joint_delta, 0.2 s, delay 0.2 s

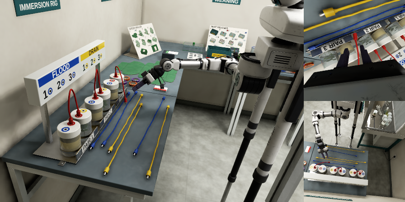R joints 86 82 -94 112 87 -38 16, 790 -136 116, 68 40 -62, -26 91 31, 34. Torso joints 688. Camera 484 960 668, 16 -86 -48, -97 -22 8

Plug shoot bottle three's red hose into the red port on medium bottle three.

R463480486473483501551500
